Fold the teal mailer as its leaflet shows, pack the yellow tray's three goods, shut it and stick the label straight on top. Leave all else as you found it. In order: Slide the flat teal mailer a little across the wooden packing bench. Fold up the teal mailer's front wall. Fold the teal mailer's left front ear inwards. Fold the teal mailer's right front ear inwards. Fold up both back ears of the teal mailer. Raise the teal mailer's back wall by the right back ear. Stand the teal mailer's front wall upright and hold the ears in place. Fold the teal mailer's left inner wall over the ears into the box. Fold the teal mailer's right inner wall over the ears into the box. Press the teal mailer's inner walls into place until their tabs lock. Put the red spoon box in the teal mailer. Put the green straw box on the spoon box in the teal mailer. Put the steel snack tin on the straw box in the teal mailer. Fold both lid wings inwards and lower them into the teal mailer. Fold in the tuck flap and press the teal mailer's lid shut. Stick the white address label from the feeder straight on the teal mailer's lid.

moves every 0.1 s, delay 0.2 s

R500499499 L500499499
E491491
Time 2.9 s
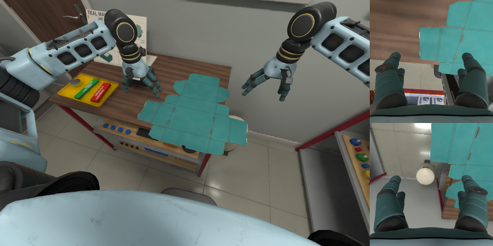C557 R574590343500600500402500520112t519434631i519566631m481566631r481434631e608544275 L458596352500600500598500480112t519566631i519434631m481434631r481566631e400552302 E512557

E472473
E454455
E450451
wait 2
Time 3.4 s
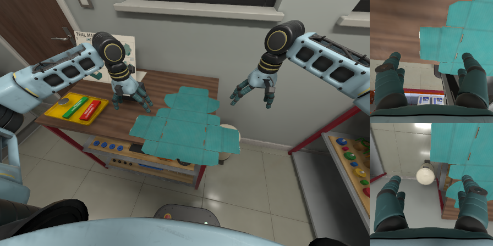C549 R557592350500600500400500506112t519434631i519566631m481566631r481434631e601547288 L442599343500600500600500494112t519566631i519434631m481434631r481566631e392554285 E504550

hold
hold
hold
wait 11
B499502500
B496510497
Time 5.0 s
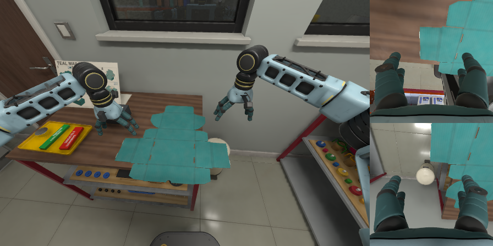C546 R550593352500600500400500499112t519434631i519566631m481566631r481434631e598548293 L435600338500600500600500501112t519566631i519434631m481434631r481566631e389555277 E500546

B491524494
B486539490
B482550488
B480555487
B481555487
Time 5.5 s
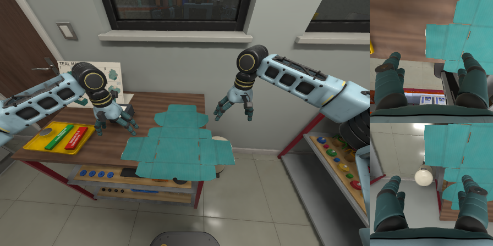C546 R549593352500600500400500499112t519434631i519566631m481566631r481434631e597548293 L434600337500600500600500501112t519566631i519434631m481434631r481566631e387555277 E500546

B483549488
B486538490
B491524494
R504501499
hold
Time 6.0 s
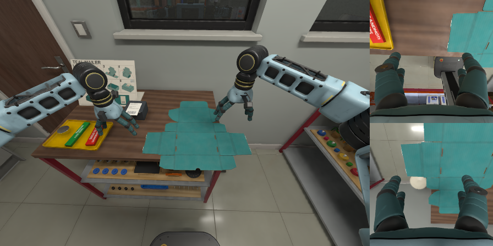C546 R550593353500600500400500499112t519434631i519566631m481566631r481434631e599548294 L436600338500600500600500501112t519566631i519434631m481434631r481566631e390555278 E500546

hold
hold
hold
hold
hold
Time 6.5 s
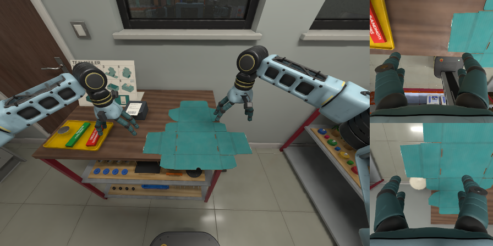C546 R550593352500600500400500499112t519434631i519566631m481566631r481434631e597548293 L435600338500600500600500501112t519566631i519434631m481434631r481566631e388555277 E500546

hold
hold
L501500500501500500500
L503503504503500500500
L507509511507500501500
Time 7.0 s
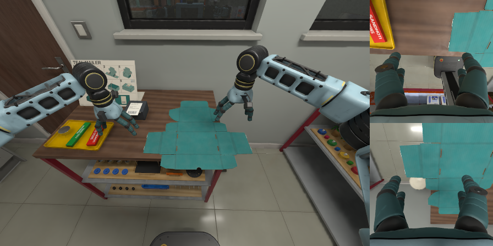C546 R550593352500600500400500499112t519434631i519566631m481566631r481434631e598548293 L435600338500600500600500501112t519566631i519434631m481434631r481566631e388555277 E500546

L513516520513501502500
L520522529519502502500
L528527537525505501500e508507509
L539529542530509499500e510511510
L553528544535514496500e512513511
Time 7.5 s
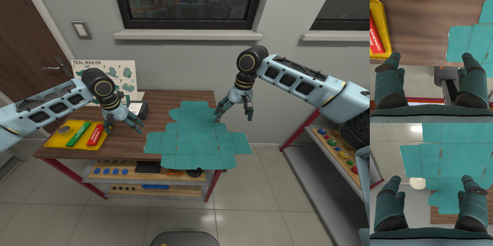C546 R550593352500600500400500499112t519434631i519566631m481566631r481434631e598548293 L440606347498599517600502499112t519566631i519434631m481434631r481566631e391557280 E500546

L571524540539521492500e514516512
L590519530542530488500e515517512
L607509514544540484500e516521511
L620493495546550482500e515521509
L624476473548561483500e513522506
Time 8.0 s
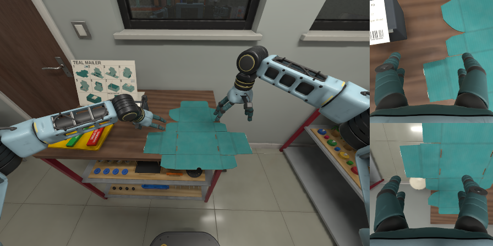C546 R550593352500600500400500499112t519434631i519566631m481566631r481434631e598548293 L467615363518577561596500471112t519566631i519434631m481434631r481566631e396563285 E500546

L620461449552569486500e511520504
L609456423556576491500e510520502
L594461395561581496500e510518502
L574470373566585501500e510512504
L549484361572586507500e511507506
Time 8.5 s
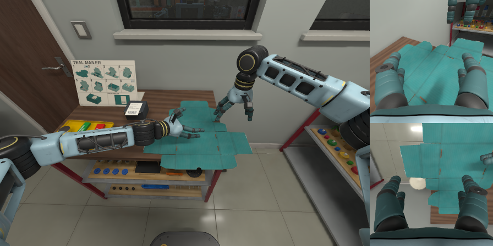C546 R550593352500600500400500499112t519434631i519566631m481566631r481434631e598548293 L514601345583526548540532414112t519566631i519434631m481434631r481566631e401570287 E500546

L522502363577586512500e512500509
L495521379581584516500e514493512
L472538406580581519500e514489513
L454550439577576522500e513485513
L443553473571569525500e513485512
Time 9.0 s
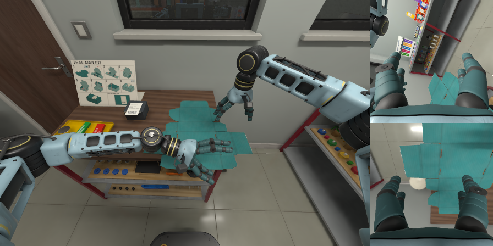C546 R550593352500600500400500499112t519434631i519566631m481566631r481434631e597548293 L525601294587536466460591493112t519566631i519434631m481434631r481566631e405570290 E500546

L439548502565561528500e514484512
L440537525559553530500e513485511
L445524538552544530500e513486510
L452511545545536528500e510488508
L460501544538527525500e510488507
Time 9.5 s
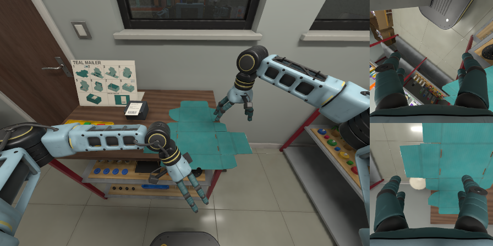C546 R550593352500600500400500499112t519434631i519566631m481566631r481434631e597548293 L502620292532591473473537589112t519566631i519434631m481434631r481566631e409564294 E500546

L468494539531521521500e507491505
L477492530523514517500e508493505
L485492520516509512500e504497503
L492495511e503499502
Le502500501
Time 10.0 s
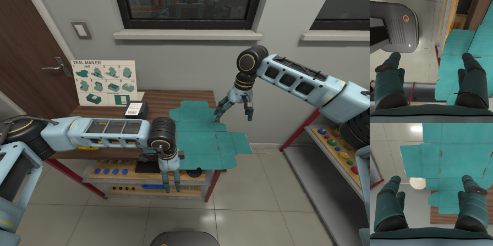C546 R550593352500600500400500499112t519434631i519566631m481566631r481434631e597548293 L489620307502600507496494600112t519566631i519434631m481434631r481566631e411561296 E500546

L498499501
hold
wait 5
L499499498
hold
hold
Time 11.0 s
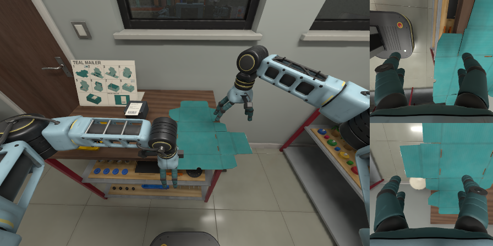C546 R550593352500600500400500499112t519434631i519566631m481566631r481434631e597548293 L488619308500599510498490599112t519566631i519434631m481434631r481566631e412561296 E500546

L500500499
L500500499
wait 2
R498502501501501500500
R496508505504504499500
R493516510507508499500e496511503
R490524515510512499500e495518504 Le499499500
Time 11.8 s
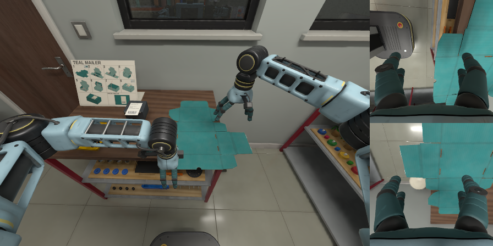C546 R549594353500600501400500500112t519434631i519566631m481566631r481434631e597548293 L487619308500599510498490599112t519566631i519434631m481434631r481566631e412561296 E500546

R486532520514515500500e493525505 Le499499500
R481538525518518502500e492530505
R475543528521521504500e490536504
R468546530525524509500e489542502
R461547529528525514500e487550499
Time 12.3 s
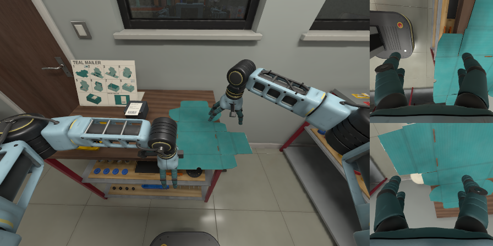C546 R544606362502598519402498521112t519434631i519566631m481566631r481434631e595557295 L487619308500599510498490599112t519566631i519434631m481434631r481566631e412561296 E500546

R453545527530526520500e487555494
R445541522531525527500e485560489
R438535515532524534500e484564483
R433527507531521542500e484567475
R432518499531515550500e485569465
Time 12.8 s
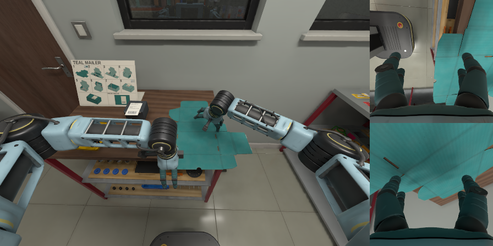C546 R525624373490583555420460545112t518432630i519566631m481566631r481434631e589578293 L487619308500599510498490599112t519566631i519434631m481434631r481566631e412561296 E500546

R435520496531504555500t508513507e489572454
R503502507499500498500t515517510 B500500500
Rt515518510
R503502506t515520509
Rt510518506
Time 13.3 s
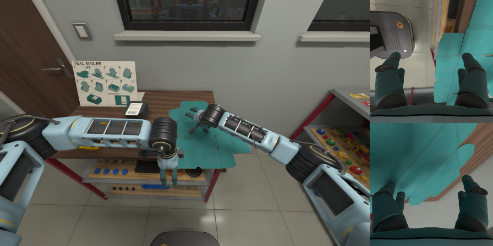C545 R518622375487576564428449546112t514427628i519566631m481566631r481434631e586583293 L487619309500599510498490599112t519566631i519434631m481434631r481566631e412561297 E500546

Rt507515504
R498499502504501505500
R498487503504500505500t504504501
R494472510510500508500t502499500
R486456522519500513500t498494499
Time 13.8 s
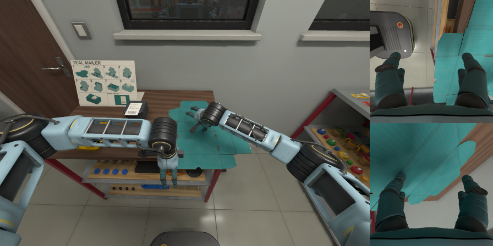C546 R518621375485574565429446546105t524445634i519566631m481566631r481434631e587583292 L487619308500599510498490599112t519566631i519434631m481434631r481566631e412561296 E500546

R479452530526500516500t496491498
R478457532527499516500t495492498
R483468525522499513500t496494498
R490481515
hold
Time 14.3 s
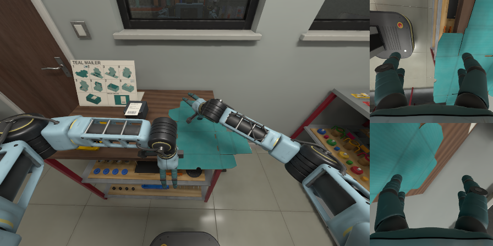C546 R511605385473550582441424527112t519435632i519566631m481566631r481434631e585585292 L487619308500599510498490599112t519566631i519434631m481434631r481566631e412561296 E500546

hold
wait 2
R500499499
R499496500502500501500
R496489503505498503500e500496502
R490477508511496506500e500493503
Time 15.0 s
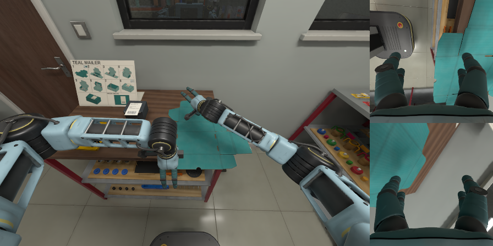C546 R510603387471544585444420522112t518434631i519566631m481566631r481434631e585585292 L487619308500599510498490599112t519566631i519434631m481434631r481566631e412561296 E500546

R483462511517492510500e500490505
R475449511523487513500e500488506
R466437505527481514500e500486507
R458433494529472514500e500484508
R450436479527463511500e500482508
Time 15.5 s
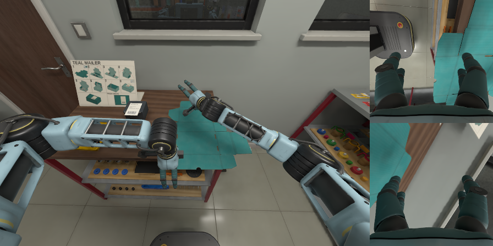C546 R504590391460524588452412502112t518434631i519566631m481566631r481434631e585582293 L487619308500599510498490599112t519566631i519434631m481434631r481566631e412561296 E500546

R445449462523455505500
R444470446516448497500e498476510
R448498434506445486500e497473510
R461531429494445472500e494467512
R481562431482451456500e490461513
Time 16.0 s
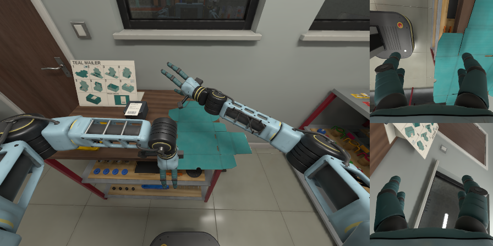C546 R483568380419493558475415454112t518434631i519566631m481566631r481434631e585574297 L487619308500599510498490599112t519566631i519434631m481434631r481566631e412561296 E500546

R511582443472463441500e485454514
R545587462468480430500e483449512
R578578483469498423500e481446509
R600556501475514423500e479447507
R609530513483524428500e479453504
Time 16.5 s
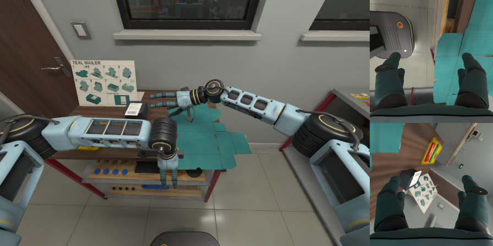C546 R482595355418557501448425458112t518434631i519566631m481566631r481434631e581557301 L488619308500599510498490599112t519566631i519434631m481434631r481566631e412561296 E500546

R604507517491528438500
R586493515497526451500
R561488510500520466500
R535490505501512480500
hold
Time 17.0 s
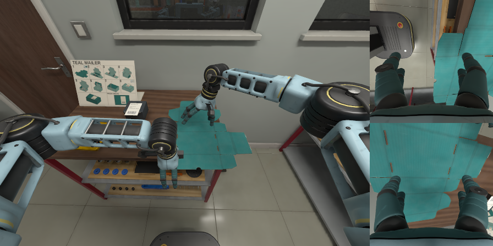C546 R521606360488599499401488492112t518434631i519566631m481566631r481434631e576541301 L488619308500599510498490599112t519566631i519434631m481434631r481566631e412561296 E500546

hold
hold
hold
hold
hold
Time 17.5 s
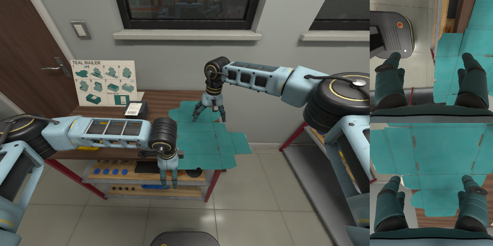C546 R527604361500600500400500500112t518434631i519566631m481566631r481434631e575540301 L487619308500599510498490599112t519566631i519434631m481434631r481566631e412561296 E500546

hold
R500499498
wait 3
R500516498 L500510496505500500500t500490500i500510500m500510500r500490500
R500533498 L500521493512500500500t500488500i500512500m500512500r500488500
R499547498 L500534491521500501500t500489500i500511500m500511500r500489500
R499552498 L500539492527500501500t500489500i500511500m500511500r500489500
R499553498 L500536494527500500500t500489499i500511500m500511500r500489500
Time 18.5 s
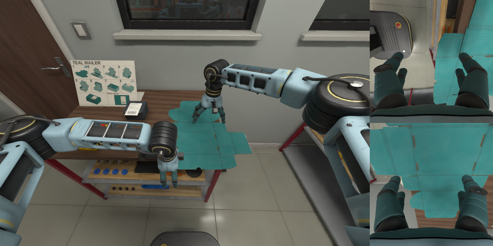C546 R527610361500600500400500500112t518434631i519566631m481566631r481434631e575543302 L487623307499599517498483599096t519556631i519443632m481443632r481557632e412563296 E500546

R500552497 L501528496523501499500t500496499i500502500m500503500r500497500
R500543497 L501517498515501499500t500493500i500513500m500513500r500487500
R500532498 Lt500498499i500503500m500503500r500497500
R500521499 Li500503498m500503497r500497497
R500514498 Lt500492498i500509499m500509499r500491499
